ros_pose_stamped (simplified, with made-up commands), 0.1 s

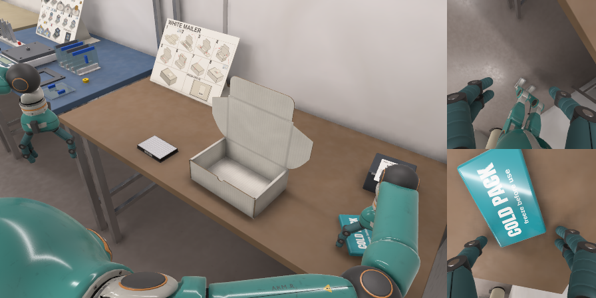R 553 -514 872, -1 1 -100, 14 -99 -1, 113, tips 0 -66 145, 12 64 147, -12 64 147. L 347 337 985, 1 0 -100, 58 -82 0, 92, tips 0 55 146, 12 -55 147, -12 -54 146. Base. Camera -74 -439 1577, 70 38 -60, 48 -88 1
right_pose: {position: {x: 0.5531, y: -0.5139, z: 0.8723}, orientation: {x: -0.998, y: -0.069, z: 0.003, w: 0.004}}
right_gripper: {position: 0.1130}
right_thumb: {thumb_x: 0.0000, thumb_y: -0.0662, thumb_z: 0.1454}
right_index: {index_x: 0.0115, index_y: 0.0639, index_z: 0.1470}
right_middle: {middle_x: -0.0115, middle_y: 0.0640, middle_z: 0.1470}
left_pose: {position: {x: 0.3469, y: 0.3374, z: 0.9853}, orientation: {x: -0.953, y: -0.303, z: -0.005, w: 0.001}}
left_gripper: {position: 0.0920}
left_thumb: {thumb_x: 0.0000, thumb_y: 0.0548, thumb_z: 0.1460}
left_index: {index_x: 0.0115, index_y: -0.0545, index_z: 0.1468}
left_middle: {middle_x: -0.0115, middle_y: -0.0540, middle_z: 0.1465}
base: {forward: 0.0000, left: 0.0000, turn_left: 0.000}

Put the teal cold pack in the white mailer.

right_pose: {position: {x: 0.5532, y: -0.5138, z: 0.8798}, orientation: {x: -0.998, y: -0.069, z: 0.003, w: 0.004}}
right_gripper: {position: 0.1132}
right_thumb: {thumb_x: 0.0000, thumb_y: -0.0662, thumb_z: 0.1451}
right_index: {index_x: 0.0115, index_y: 0.0643, index_z: 0.1469}
right_middle: {middle_x: -0.0115, middle_y: 0.0641, middle_z: 0.1468}
left_pose: {position: {x: 0.3472, y: 0.3374, z: 0.9852}, orientation: {x: -0.953, y: -0.303, z: -0.004, w: 0.001}}
left_thumb: {thumb_x: 0.0000, thumb_y: 0.0545, thumb_z: 0.1459}
left_index: {index_x: 0.0115, index_y: -0.0549, index_z: 0.1468}
left_middle: {middle_x: -0.0115, middle_y: -0.0546, middle_z: 0.1472}
